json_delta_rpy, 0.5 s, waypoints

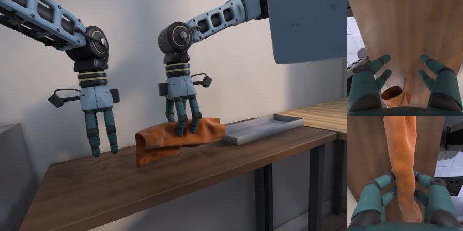R 401 61 88, 0 0 -100, -99 15 0, 15, tips 19 -17 131, 19 15 130, -19 15 130, -19 -17 131. L 448 251 86, 0 0 -100, 98 -19 0, 59, tips 19 38 131, 19 -38 131, -19 -38 132, -19 38 132. Base. Camera -17 326 216, 85 -49 -18, -51 -85 -11

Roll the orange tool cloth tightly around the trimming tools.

{"right": {"position": {"x": -13.5, "y": -33.4, "z": 3.6}, "rotation": {"roll": -0.1, "pitch": -0.1, "yaw": 0.0}, "grip": 0.00, "thumb": {"thumb_x": 0.0, "thumb_y": 2.7, "thumb_z": -0.9}, "index": {"index_x": 0.0, "index_y": -2.6, "index_z": -0.8}, "middle": {"middle_x": 0.0, "middle_y": -3.8, "middle_z": -1.8}, "ring": {"ring_x": 0.0, "ring_y": 4.2, "ring_z": -1.4}}, "left": {"position": {"x": -0.1, "y": 0.0, "z": 0.0}, "thumb": {"thumb_x": 0.0, "thumb_y": 0.2, "thumb_z": 0.0}, "index": {"index_x": 0.0, "index_y": 0.0, "index_z": -0.2}, "middle": {"middle_x": 0.0, "middle_y": -0.6, "middle_z": 0.0}, "ring": {"ring_x": 0.0, "ring_y": 0.9, "ring_z": 0.0}}, "base": {"forward": -0.1, "left": -0.2, "turn_left": 0.0}}
